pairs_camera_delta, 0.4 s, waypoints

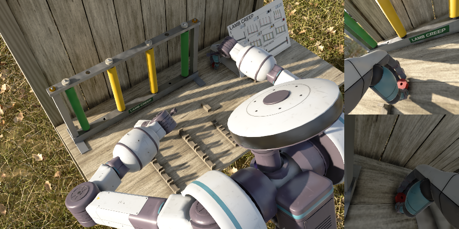R 248 -292 1844, 3 60 80, -15 -79 60, 27, tips 21 35 153, 34 82 155, 9 83 154. L -120 115 1552, 4 60 80, 90 32 -28, 27, tips 22 -33 153, 34 -80 154, 9 -81 154. Base. Camera 1326, -4 -60 -80

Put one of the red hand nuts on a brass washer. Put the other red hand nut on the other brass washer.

R: position x=-11 y=-32 z=-57 grip=-16 thumb thumb_x=+1 thumb_y=+13 thumb_z=-3 index index_x=-1 index_y=-8 index_z=-2 middle middle_x=+0 middle_y=-7 middle_z=-2 | L: position x=-15 y=-32 z=-47 rotation rx=-0.1 ry=-1.8 rz=-2.3 grip=-16 thumb thumb_x=+1 thumb_y=-14 thumb_z=-3 index index_x=-1 index_y=+5 index_z=-1 middle middle_x=-1 middle_y=+6 middle_z=-2 | base forward=+0 left=+0 turn_left=+0.0
